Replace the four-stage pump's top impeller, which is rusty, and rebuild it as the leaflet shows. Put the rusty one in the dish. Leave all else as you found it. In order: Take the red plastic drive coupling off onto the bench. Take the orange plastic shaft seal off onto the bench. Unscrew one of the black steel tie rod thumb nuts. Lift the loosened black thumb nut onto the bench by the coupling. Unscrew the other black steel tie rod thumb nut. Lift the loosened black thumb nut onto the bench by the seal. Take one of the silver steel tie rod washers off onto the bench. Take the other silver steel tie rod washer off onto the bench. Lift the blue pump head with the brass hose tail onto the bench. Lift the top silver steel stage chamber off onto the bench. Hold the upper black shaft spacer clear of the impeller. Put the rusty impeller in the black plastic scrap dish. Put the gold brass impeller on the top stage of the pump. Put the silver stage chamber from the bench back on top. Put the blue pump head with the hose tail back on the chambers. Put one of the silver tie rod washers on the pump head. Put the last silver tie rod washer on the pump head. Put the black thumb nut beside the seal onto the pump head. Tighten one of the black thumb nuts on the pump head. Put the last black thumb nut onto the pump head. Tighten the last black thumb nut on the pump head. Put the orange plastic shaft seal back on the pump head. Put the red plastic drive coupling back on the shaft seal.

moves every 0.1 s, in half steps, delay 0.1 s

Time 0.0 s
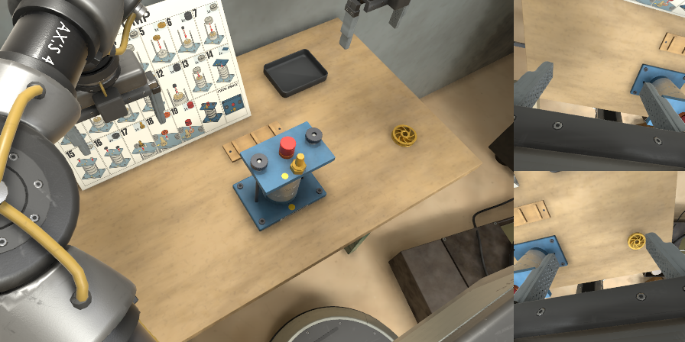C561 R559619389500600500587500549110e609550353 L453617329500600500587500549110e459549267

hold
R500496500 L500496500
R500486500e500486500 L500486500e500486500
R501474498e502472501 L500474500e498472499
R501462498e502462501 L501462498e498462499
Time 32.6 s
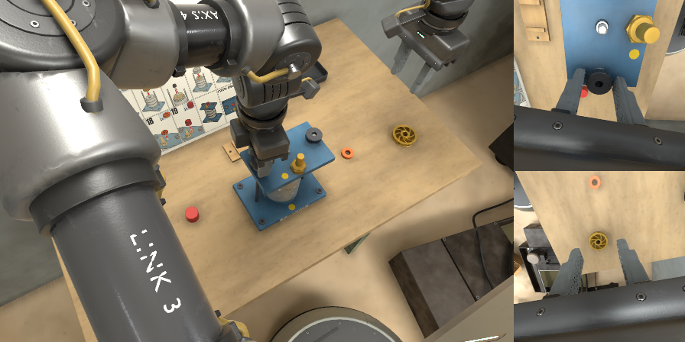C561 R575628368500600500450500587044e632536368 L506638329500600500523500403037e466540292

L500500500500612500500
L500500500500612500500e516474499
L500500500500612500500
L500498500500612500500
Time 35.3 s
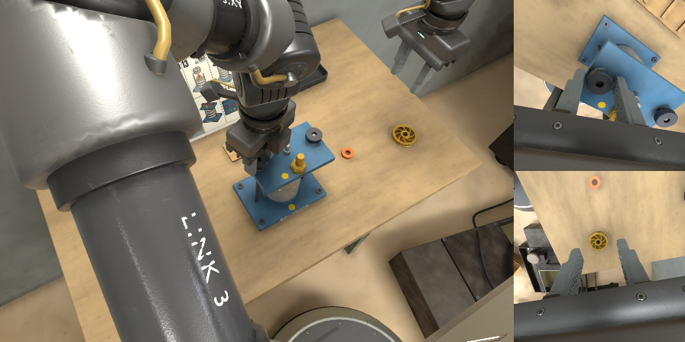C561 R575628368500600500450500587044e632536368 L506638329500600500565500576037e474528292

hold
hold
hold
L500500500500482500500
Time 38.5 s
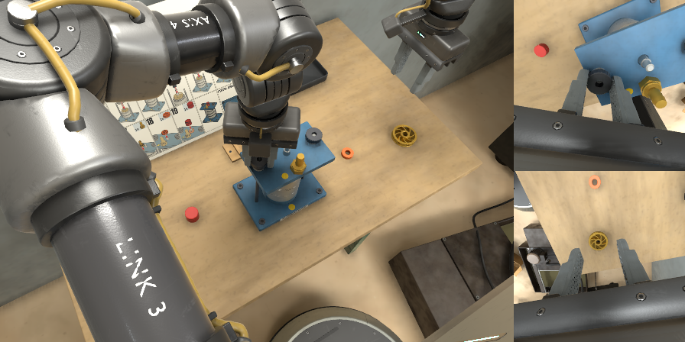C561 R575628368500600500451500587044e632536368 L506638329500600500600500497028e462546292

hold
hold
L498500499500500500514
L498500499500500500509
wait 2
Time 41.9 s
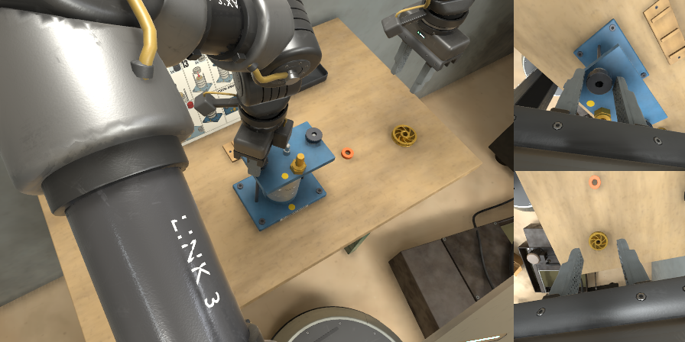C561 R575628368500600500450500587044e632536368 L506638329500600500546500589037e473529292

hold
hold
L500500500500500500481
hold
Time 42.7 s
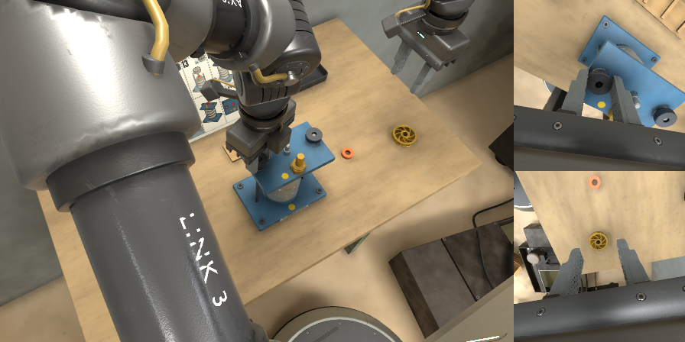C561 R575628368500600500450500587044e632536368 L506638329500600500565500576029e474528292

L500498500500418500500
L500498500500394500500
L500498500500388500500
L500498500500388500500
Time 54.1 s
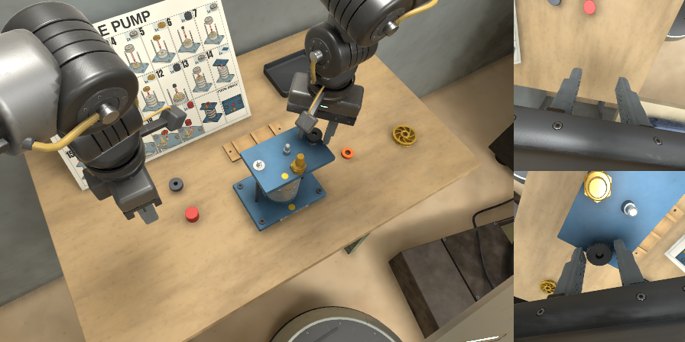C561 R531639343499600500407499536037e585546362 L462628304500600500550500413044e432538255

R500500500500604500500e500498500
R501500498500606500500e498490496
R501498498500602500500
R501500498500604500500e501510503
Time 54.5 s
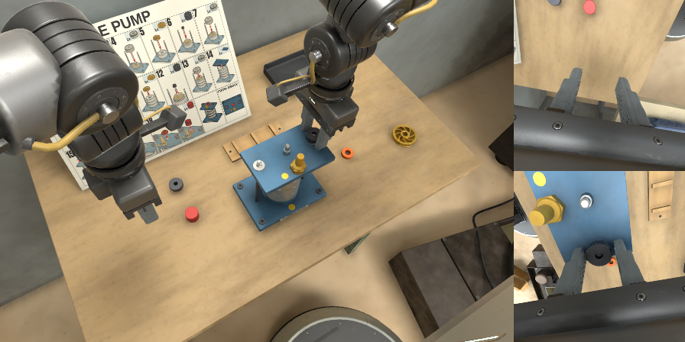C561 R531639343500600500459500591037e585545361 L462628304500600500550500413044e432538255

R500500500500604500500e498498499
R500500500500596500500
R500500500500562500500
hold
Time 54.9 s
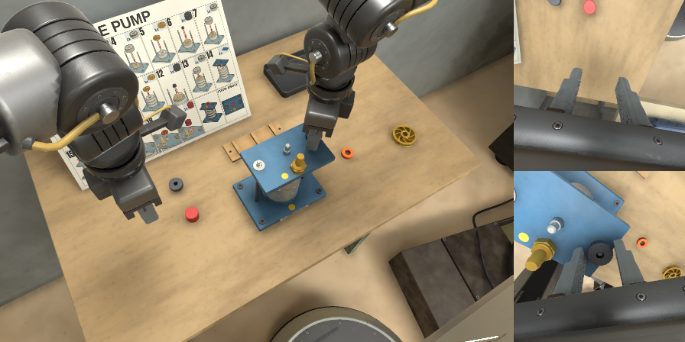C561 R531639343500600500537500593037e585546362 L462628304500600500550500413044e432538255

R500498500500504500500
hold
hold
R500500500500500500481
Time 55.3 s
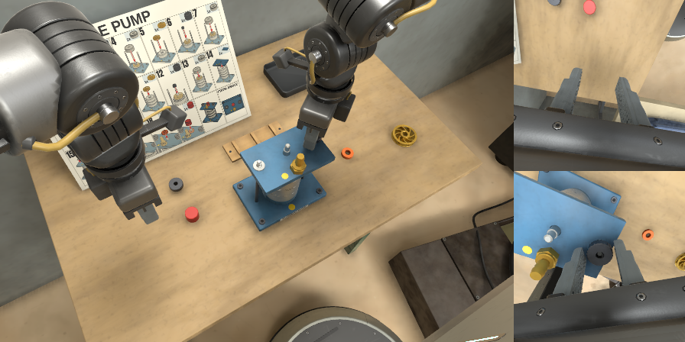C561 R531638343500600500542500591037e585546362 L462628304500600500550500413044e432538255

hold
hold
hold
R501500498500492500500
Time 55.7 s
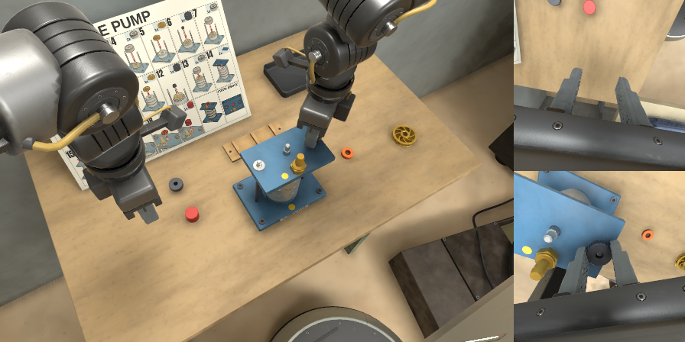C561 R531638343500600501542500591028e585546362 L462628304500600500550500413044e432538255

R501500498500456500500e499490497
R501500498500418500500
R501500498500400500500e496480492
R501500498500396500500
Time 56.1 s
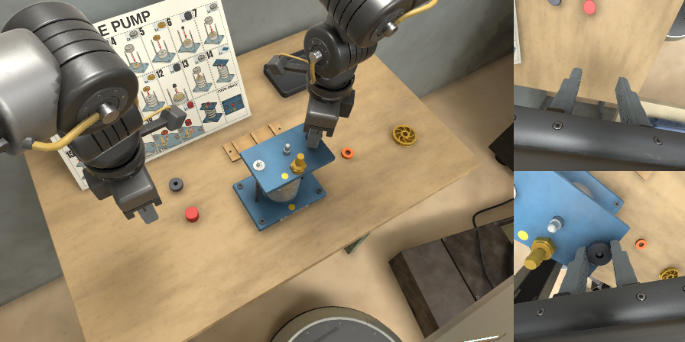C561 R531638343500600500503500600028e584544361 L462628304500600500550500413044e432538255

R501500498500394500500e495478489
R501500498500394500500
R501500498500396500500
R500500500500396500500e491482489
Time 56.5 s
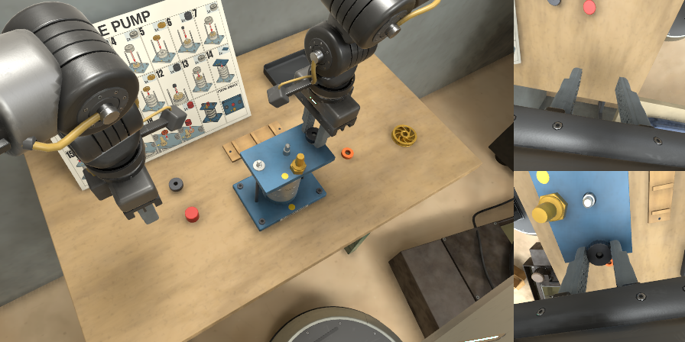C561 R531638343499600500439500579028e584540359 L462628304500600500550500413044e432538255

R500500500501396498500
R500500500501396498500
R500500500500396500500e492482487
R500500500500394500500
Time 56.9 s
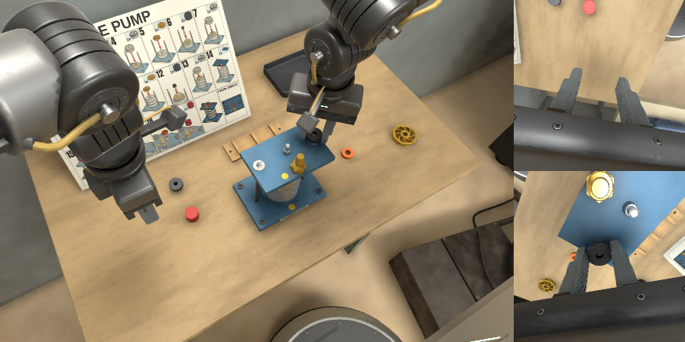C561 R531638343500600500401500514028e582536357 L462628304500600500550500413044e432538255

R500500500500396500500
R498500499500396500500e491480484
R498500499500394500500
R498500499500396500500
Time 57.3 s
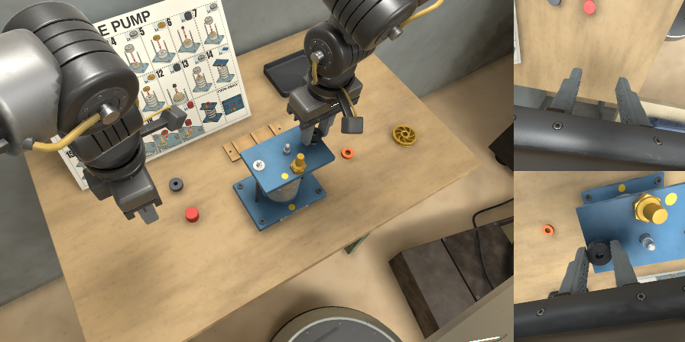C561 R531638343500600500419500441028e581532354 L462628304500600500550500413044e432538255

R498500499500396500500e498494496
R498500499500396500500
R498500499500396500500e501502503
R498500499500394500500
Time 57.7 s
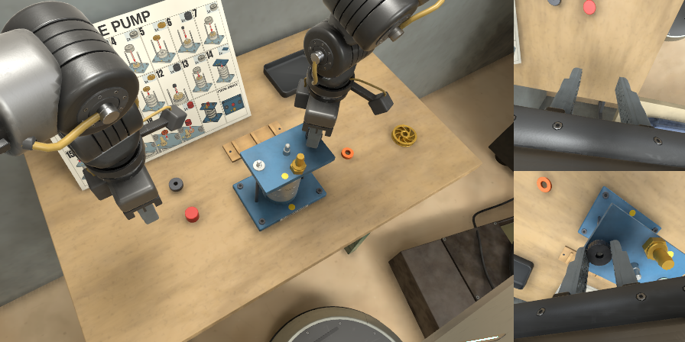C561 R531638343500600500483500401028e580530352 L462628304500600500550500413044e432538255

R498500499500396500500
R498500499499394502500e504504505
R498500499499396502500
R499500497499398502500e500500500
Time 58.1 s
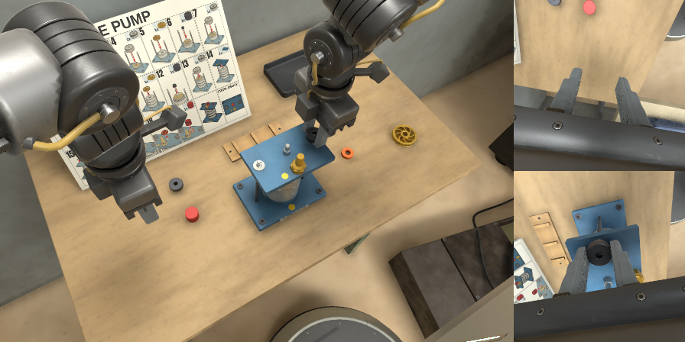C561 R531638343500600500558500419028e580530353 L462628304500600500550500413044e432538255

R499500497500396500500e501506503
R499500497500396500500
R499500497500396500500
R499500497500402500500
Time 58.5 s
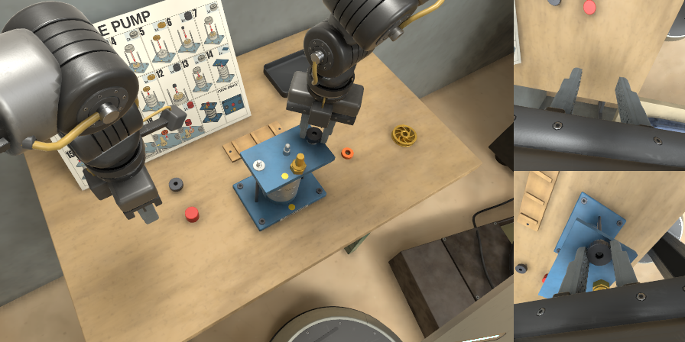C561 R531638343500600500598500481028e580530353 L462628304500600500550500413044e432538255

R499500497500438500500
R499500497500476500500
hold
hold
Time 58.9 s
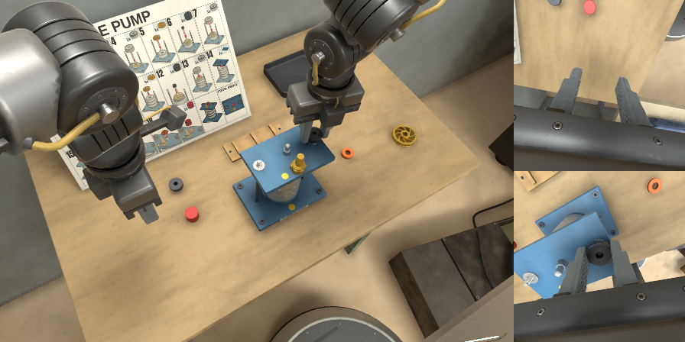C561 R531638343500600500596500528028e579528351 L462628304500600500550500413044e432538255

R499500497500502500515
R499500497500502500509
hold
R500500500500500500500
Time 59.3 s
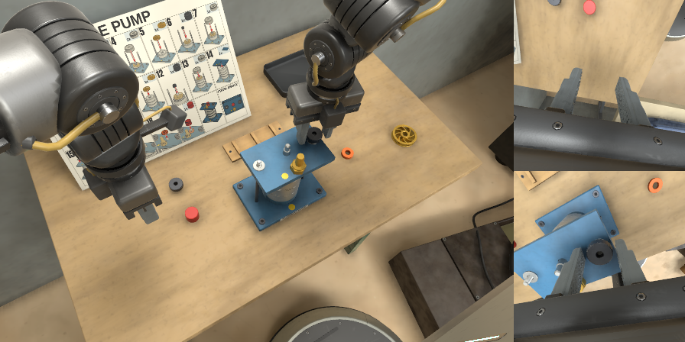C561 R531638343500600500596500528037e579528351 L462628304500600500550500413044e432538255

R502500501500508500500
R502500501500544500500
R500500500500582500500
R500500500500600500500
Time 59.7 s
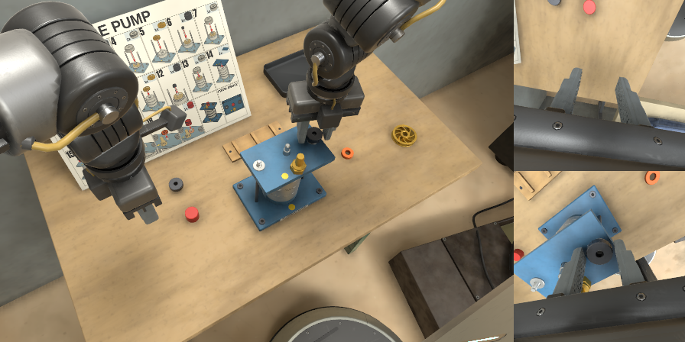C561 R531638343500600500600500507037e579529351 L462628304500600500550500413044e432538255

R500500500500604500500e508516513
R500500500500606500500
R500500500500604500500
R502500501500604500500
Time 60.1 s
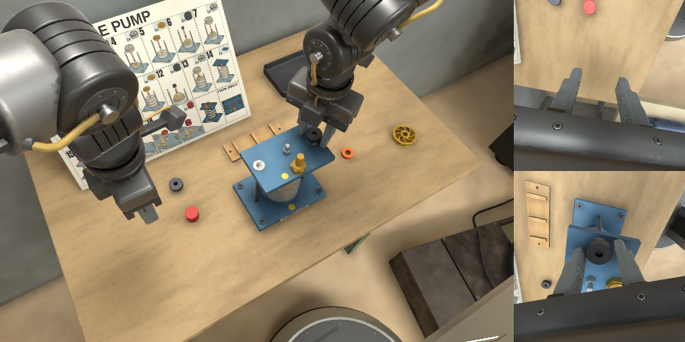C561 R531638343500600500576500436037e581532354 L462628304500600500550500413044e432538255

R500500500500604500500e507516512
R500500500500604500500
R500500500500604500500
R501500498500604500500
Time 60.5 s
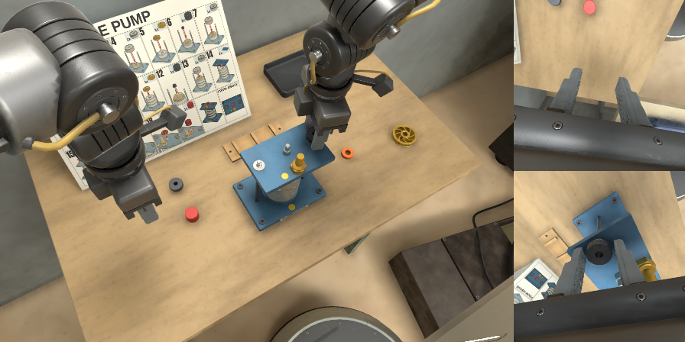C561 R531638343500600500510500400037e582537357 L462628304500600500550500413044e432538255

R500500500500604500500e504514508
R500500500500604500500
R500500500500604500500
R500500500500606500500
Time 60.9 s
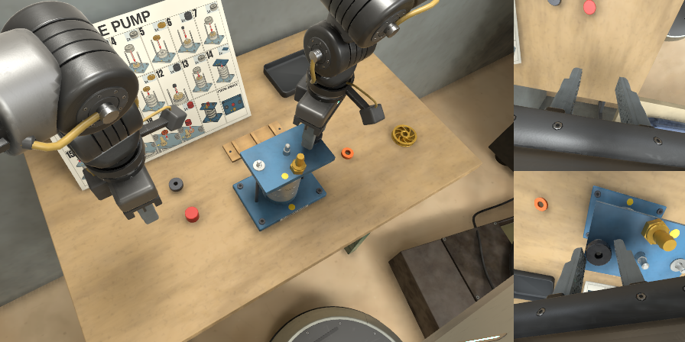C561 R531638343500600500430500429037e584542360 L462628304500600500550500413044e432538255

R500500500500604500500
R501500498500604500500e502512504
R501500498500604500500
R500500500501604498500e498500499
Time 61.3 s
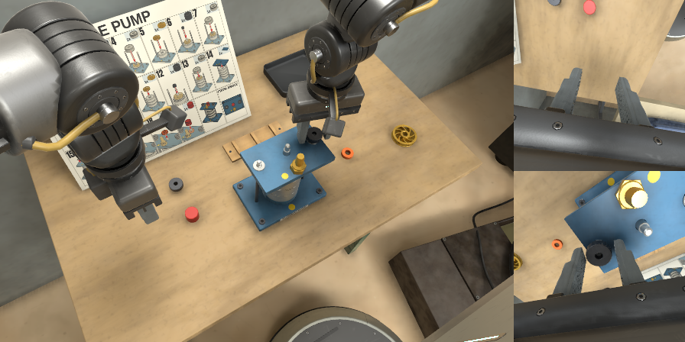C561 R531638343499600500400499498037e585545361 L462628304500600500550500413044e432538255

R500500500500604500500e497496498
R500500500500604500500
R500500500500604500500e501508503
R502500501498604499500e499494497
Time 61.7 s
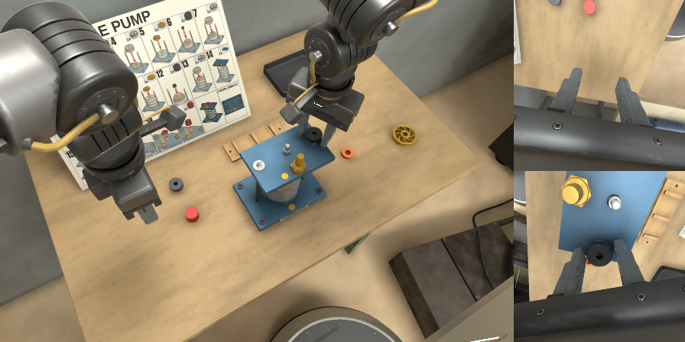C561 R531638343500600500421500562037e585546361 L462628304500600500550500413044e432538255

R501498498500604500500
R501500498500604500500e502502501
R500500500500604500500e498496499
R500498500500604500500e500498500
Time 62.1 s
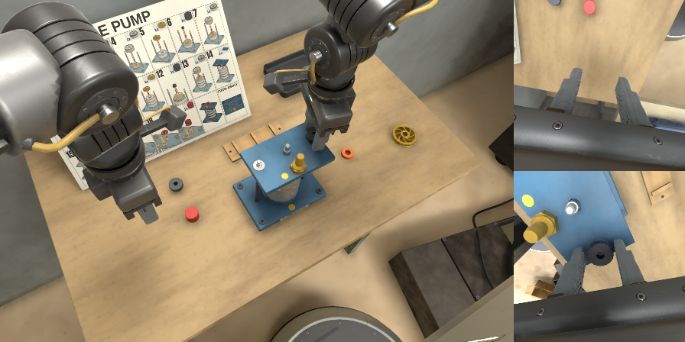C561 R531638343500600500487500599037e585546361 L462628304500600500550500413044e432538255

R500500500500596500500
R500502500500562500500
R500500500
hold
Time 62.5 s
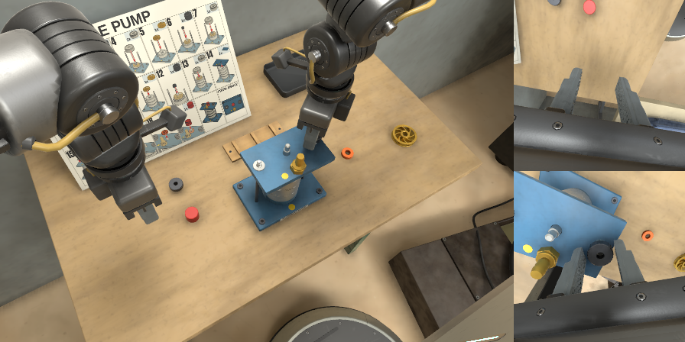C561 R531638343500600500541500591037e585547362 L462628304500600500550500413044e432538255

hold
R500500500500500500481
R500500500
hold
hold
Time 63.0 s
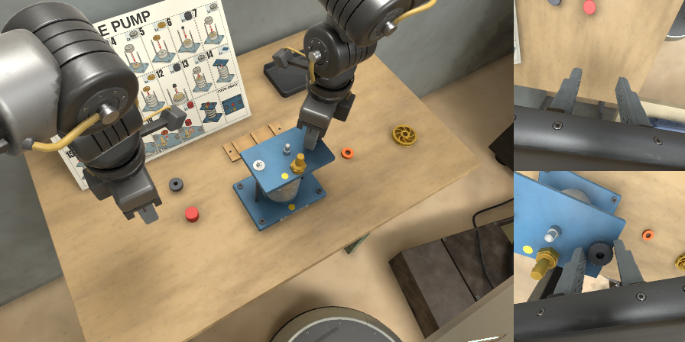C561 R531638343500600501542499591030e585547362 L462628304500600500550500413044e432538255

hold
hold
R501500498499492502500
R501500498500456500500e499490497
R501500498498418499500
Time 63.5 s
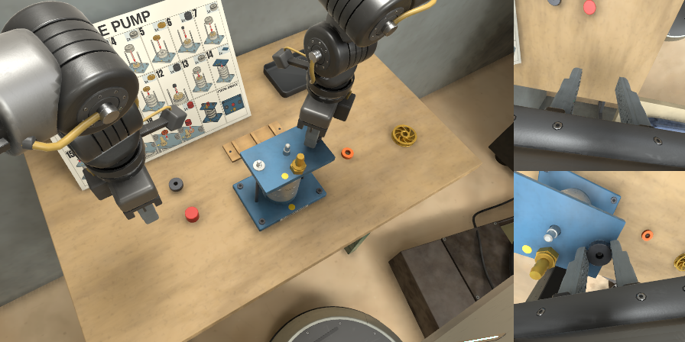C561 R531638343500600501540500592029e585547362 L462628304500600500550500413044e432538255

R501500498498400499500e496480492
R501500498500396500500
R501500498500396500500
R501500498500396500500e495478489
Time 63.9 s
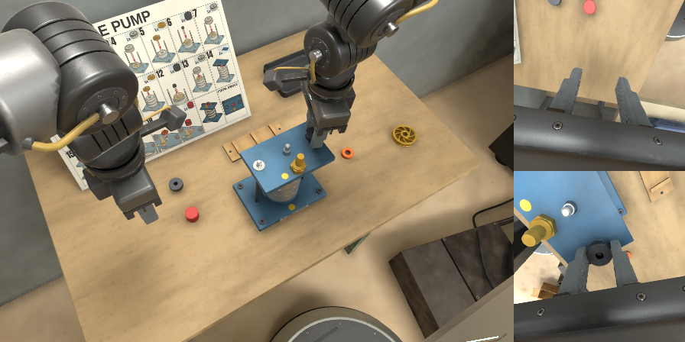C561 R531638343500600500473500596029e584543360 L462628304500600500550500413044e432538255

R501500498500394500500
R500500500500396500500
R500500500500396500500
R500500500500396500500e492478487
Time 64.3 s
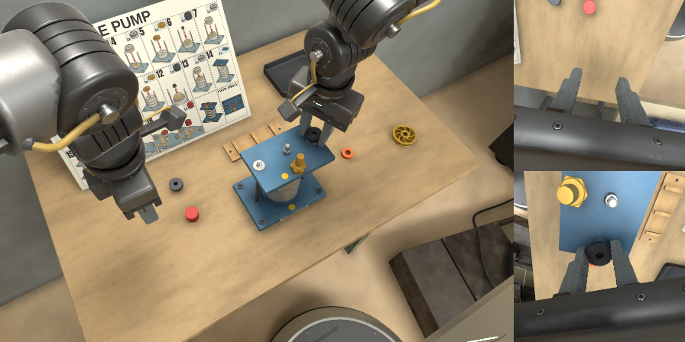C561 R531638343500600500409500541029e583538358 L462628304500600500550500413044e432538255

R500500500500398500500
R500500500502396501500
R500500500502396501500
R498500499500396500500e491478484
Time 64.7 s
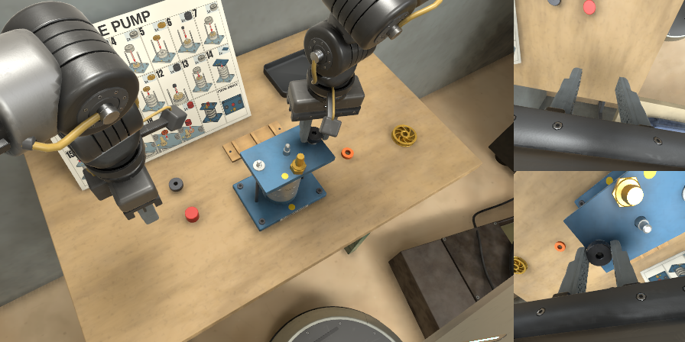C561 R531638343500600500403500476029e582535356 L462628304500600500550500413044e432538255

R498500499500396500500
R498500499500394500500
R498500499500394500500
R498500499500394500500e498496499
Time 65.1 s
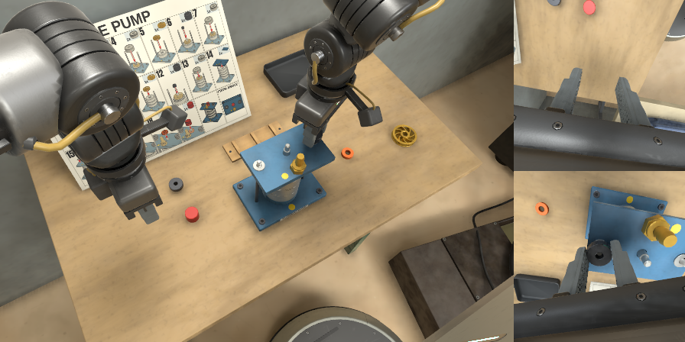C561 R531638343500600500447500415029e581531353 L462628304500600500550500413044e432538255

R498500499500396500500
R498500499500396500500e500500500
R498500499500396500500e502502501
R498500499500394500500
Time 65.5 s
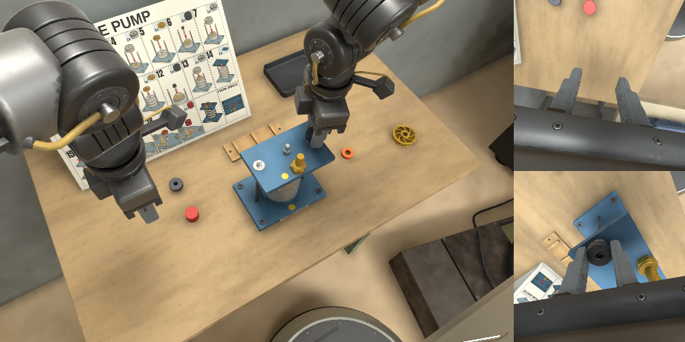C561 R531638343500600500522500402029e580530353 L462628304500600500550500413044e432538255

R498500499499396502500e502500501
R499500497499396502500e503502502
R499500497500396500500
R499500497500396500500e501502503
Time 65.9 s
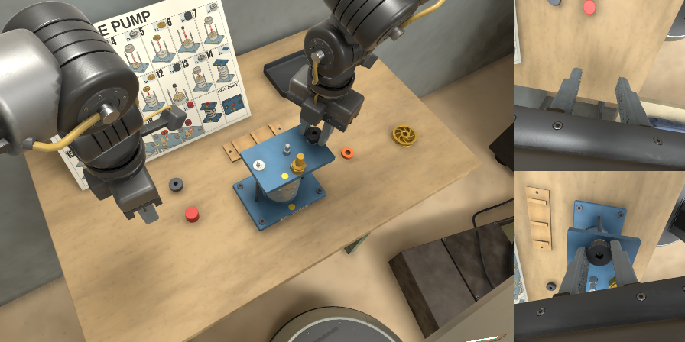C561 R531638343500600500584500446029e580530352 L462628304500600500550500413044e432538255

R499500497500396500500
R499500497500402500500
R499500497500440500500
R499500497500478500500
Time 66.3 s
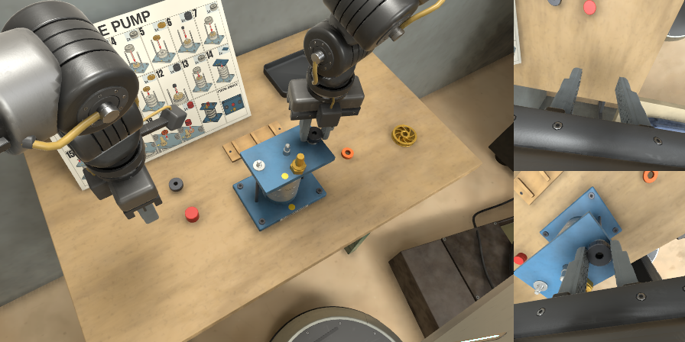C561 R531638343500600500598500519029e579528351 L462628304500600500550500413044e432538255

hold
hold
R500500500500500500500
hold
hold
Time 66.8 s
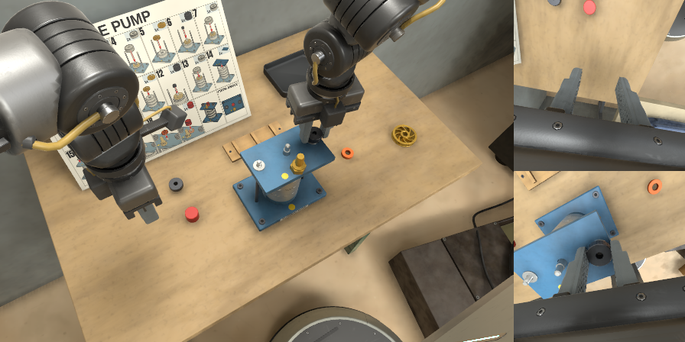C561 R531638343500600500596500529029e579528351 L462628304500600500550500413044e432538255

hold
R501500498500502500514
R501500498500500500508
R500500500500500500500
hold
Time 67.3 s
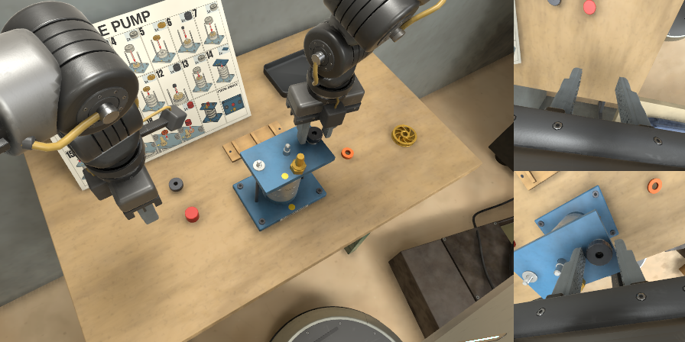C561 R531638343500600500596500529043e579528351 L462628304500600500550500413044e432538255

hold
hold
R500498500500504500500
R501498498500536500500
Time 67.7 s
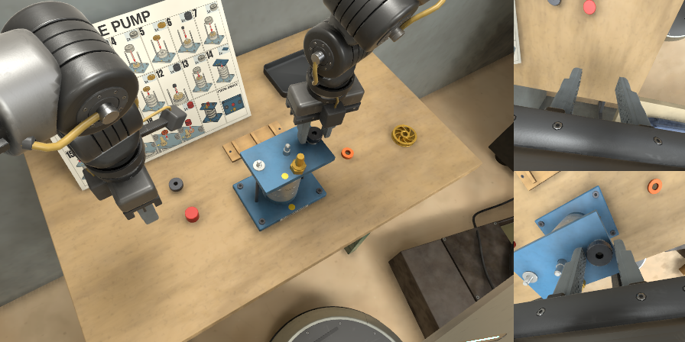C561 R531638343500600500596500529037e579528351 L462628304500600500550500413044e432538255

R499500497499576502500
R499500497499600502500
R502500501500604500500
R502500501500604500500
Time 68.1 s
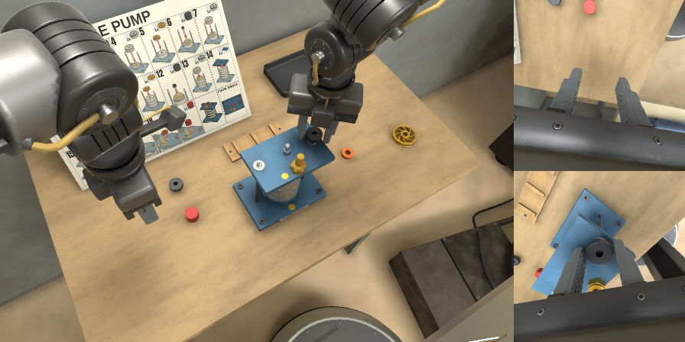C561 R531638343500600500596500473037e581531354 L462628304500600500550500413044e432538255

R500500500500604500500e505516511
R498500499500602500500
R500500500500604500500
R500500500500604500500
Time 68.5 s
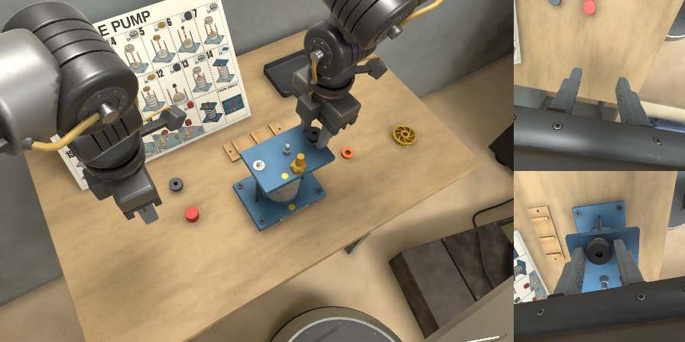C561 R531638343500600500550500413037e582535356 L462628304500600500550500413044e432538255

R500500500500604500500e504514508
R501502498500604500500
R501500498500604500500
R500500500500604500500
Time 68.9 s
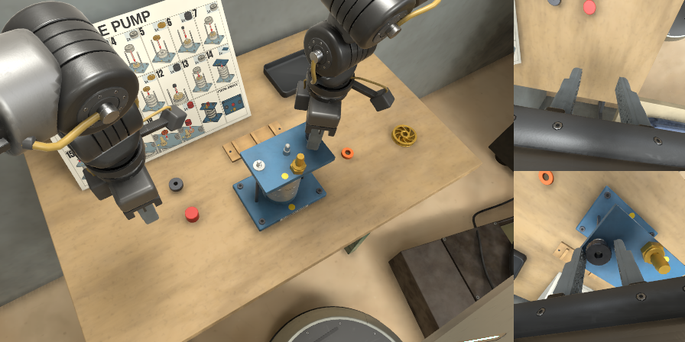C561 R531638343500600500475500403037e583539358 L462628304500600500550500413044e432538255

R500500500500604500500
R502500501500604500500e503516507
R502500501500604500500
R500500500500602500500
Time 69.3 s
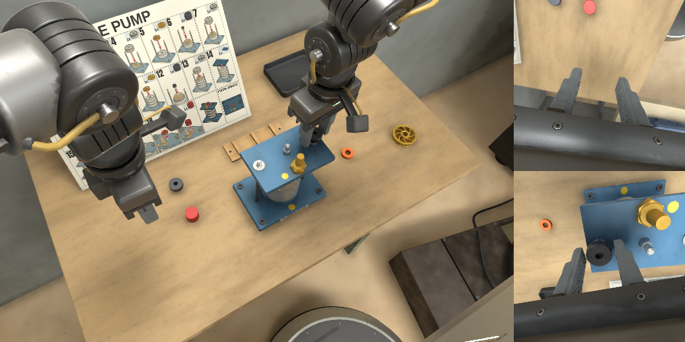C561 R531638343500600500410500457037e585544361 L462628304500600500550500413044e432538255

R500500500500604500500e501516506
R500500500500604500500e499492497
R500500500500604500500
R501500498500604500500
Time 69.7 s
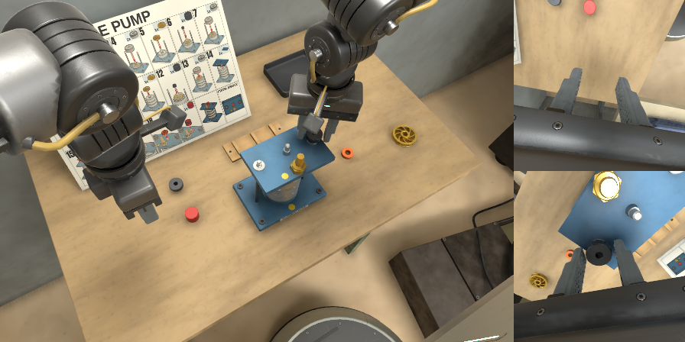C561 R531638343500600500403500523037e585545361 L462628304500600500550500413044e432538255

R499500497500604500500e500498500
R500500500500604500500e498488496
R500498500500604500500
R501500498500604500500e500500500
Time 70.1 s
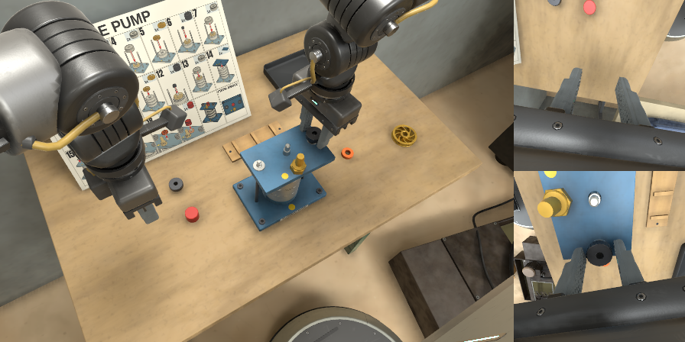C561 R531638343500600501447499585037e584545361 L462628304500600500550500413044e432538255

R500500500500604500500e499492497
R500498500499604502500
R500500500499602502500
R502500501498570499500
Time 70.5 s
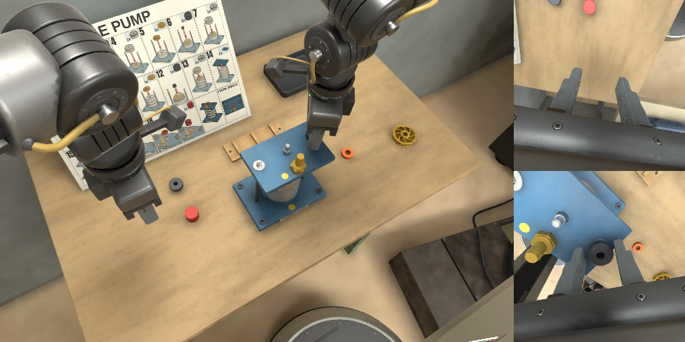C561 R531638343499600500521500598037e585545361 L462628304500600500550500413044e432538255

hold
R501500498500506500500
hold
hold
